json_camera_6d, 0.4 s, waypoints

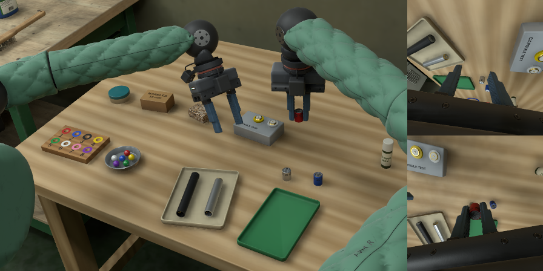R 211 -47 1294, 11 79 60, 97 4 -23, 19. L 57 -28 1379, 32 93 15, 83 -36 44, 49. Camera 900, -11 -80 -60
{"right": {"position": [0.211, -0.047, 1.294], "rotation": [0.208, -0.608, 0.766, 0.972, 0.042, -0.230], "gripper": 0.019}, "left": {"position": [0.057, -0.028, 1.379], "rotation": [-0.461, 0.015, 0.887, 0.827, -0.356, 0.436], "gripper": 0.049}}

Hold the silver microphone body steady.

{"right": {"position": [0.229, -0.034, 1.244], "rotation": [0.201, -0.606, 0.770, 0.974, 0.037, -0.225], "gripper": 0.013}, "left": {"position": [0.034, 0.033, 1.315], "rotation": [-0.070, -0.133, 0.989, 0.993, -0.106, 0.056], "gripper": 0.043}}
